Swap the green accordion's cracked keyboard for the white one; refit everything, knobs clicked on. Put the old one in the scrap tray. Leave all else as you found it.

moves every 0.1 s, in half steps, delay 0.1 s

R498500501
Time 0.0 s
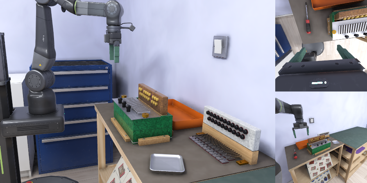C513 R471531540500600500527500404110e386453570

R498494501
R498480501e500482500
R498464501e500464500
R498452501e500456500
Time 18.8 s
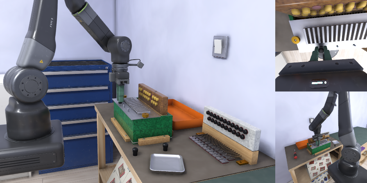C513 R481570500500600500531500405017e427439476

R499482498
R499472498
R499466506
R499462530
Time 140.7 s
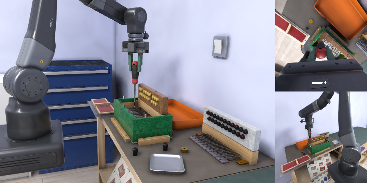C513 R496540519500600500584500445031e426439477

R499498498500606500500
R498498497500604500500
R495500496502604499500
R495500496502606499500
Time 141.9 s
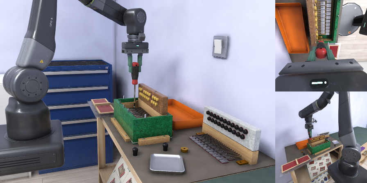C513 R496541519500600500407500462031e426439477

R500506497500416500500
R503504500498398501500
R500504497500392500500
R502504499500392500500
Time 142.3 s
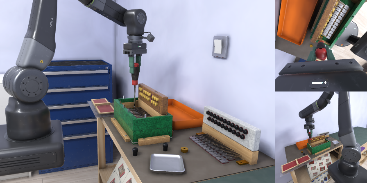C513 R496542519500600500446500416031e426439477

R502504499500394500500
R498504501499394498500
R496504498500392497500
R502504499500392500500
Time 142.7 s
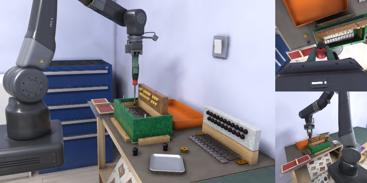C513 R496542519500600500523500403031e426439477

R500504497500394500500
R502504499500394500500
R502504499500392500500
R498504501499392498500
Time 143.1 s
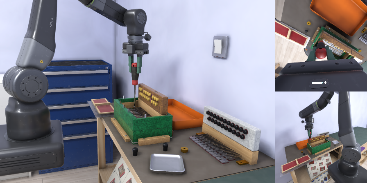C513 R496542519500600500586500449031e426439477

R498504501499394498500
R500504500500392500500
R500504500500392500500
R498504497502394499500
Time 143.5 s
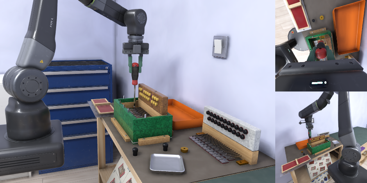C513 R496542519500600500596500527031e427439477

R498504497502394499500
R500504500500392500500
R497504500499392498500
R496504501499392498500
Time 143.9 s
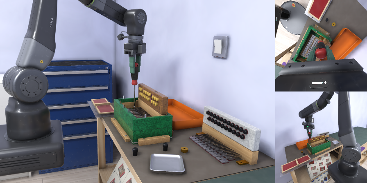C513 R496542520500600500547500588031e427439477

R499504498500394500500
R499504498500394500500
R499504498500400500500
R499504498500436500500
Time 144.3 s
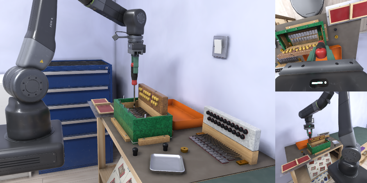C513 R496541520500600500471500596031e426439477

hold
hold
hold
R499496498
R499488498500506500500
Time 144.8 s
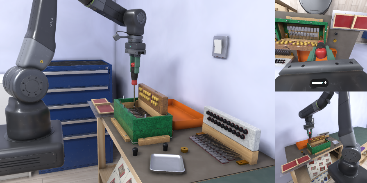C513 R496541519500600500454500589031e426439477

R500486500500542500500
R500492500500584500500
R500498497500602500500
R500500497500604500500
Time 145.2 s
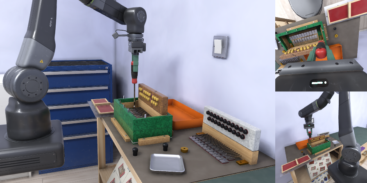C513 R496540520500600500495500600031e426439477

R499498498500604500500
R499498498500606500500
R499498498500606500500
R499498498500604500500
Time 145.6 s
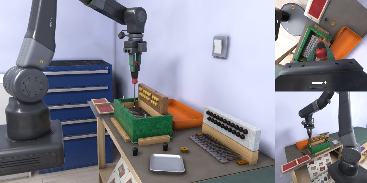C513 R496540519500600500568500573031e426439476

R499498498500604500500
R498500497500606500500
R498500497500606500500
R499498498500604500500
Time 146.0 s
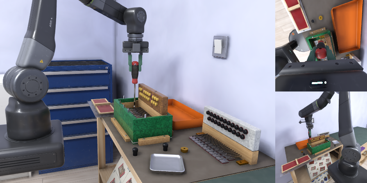C513 R496540519500600500600500502031e426439476

R499498498500604500500
R499498498500606500500
R499498498500606500500
R499498496501604502500
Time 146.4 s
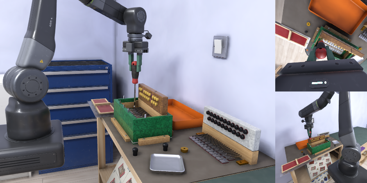C513 R496540519500600500571500429031e426439476

R499498496501604502500
R499498498500606500500
R497500500500606500500
R497500500500604500500
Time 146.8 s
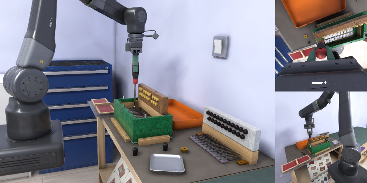C513 R496540519500600500498500400031e426439476

R499498498500604500500
R499498498500606500500
R497498500500606500500
R497500500500598500500
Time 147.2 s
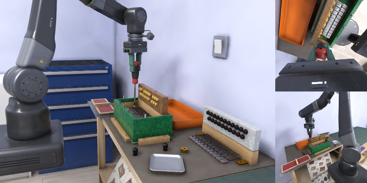C513 R496540519500600500427500432031e426439476

R497508495502560499500
R497514495502514499500
R497510500499460498500
R500506503497416500500
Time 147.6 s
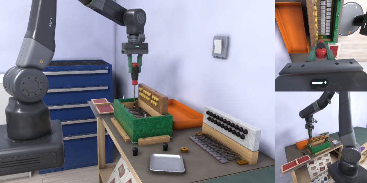C513 R496541519500600501410501457031e426439476

R500504497500396500500
R500504497500392500500
R502504499500392500500
R502504499500394500500
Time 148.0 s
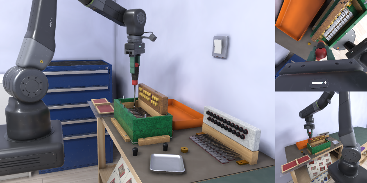C513 R496541519500600501455501411031e426439477

R502504499500394500500
R498504501499392498500
R498504501499392498500
R500504500500392500500
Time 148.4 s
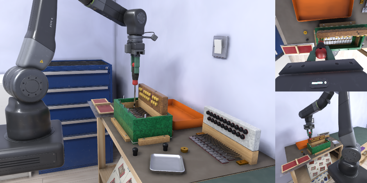C513 R496541519500600500543500409031e426439477

R500504500500394500500
R500504500500394500500
R500504500500392500500
R500504500500392500500
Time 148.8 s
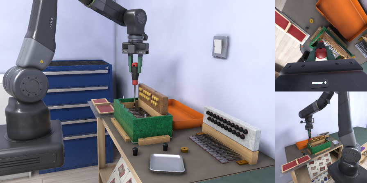C513 R496541519500600500595500467031e427439477

R498504497502392499500
R498504497502394499500
R500504500500394500500
R498504501499392498500
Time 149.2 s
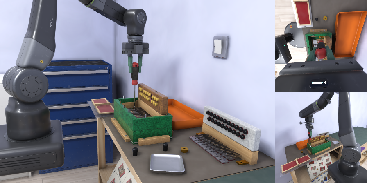C513 R496541519500600501589500545031e426439477

R497504502499392498500
R500504500500392500500
R499504498500392500500
R498504497502394499500
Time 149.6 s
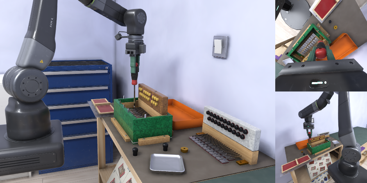C513 R496541520499600500529500596031e427439477

R498504497502394499500
R499504498500400500500
R499504498500436500500
hold
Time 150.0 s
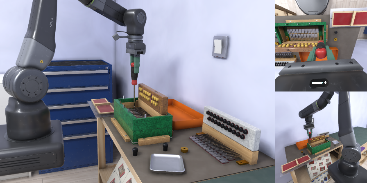C513 R496541519500600500457500590031e426439477

hold
hold
R499496498
R499488498500506500500
R500486500500542500500
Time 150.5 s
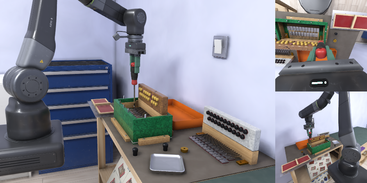C513 R496541519500600500454500589031e426439477

R499492498500584500500
R499498498500602500500
R500500497500604500500
R499498498500604500500
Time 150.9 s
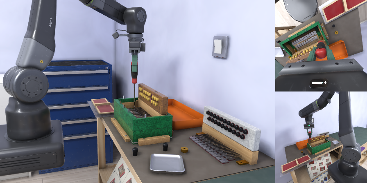C513 R496540519500600501515499599031e426439476

R499498498500606500500
R499498498500606500500
R501498502498604501500
R501498502498604501500
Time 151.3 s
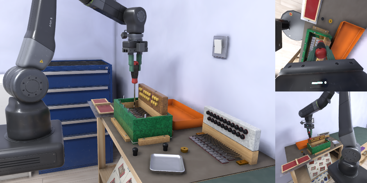C513 R496540519500600500581500558031e426439476

R499500498500606500500
R497500495502606499500
R499498496500604500500
R498498497500604500500
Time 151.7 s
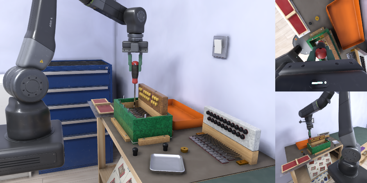C513 R496540519500600500598500482031e426439476

R499498498500606500500
R497498500500606500500
R499498498500604500500
R499498498500604500500
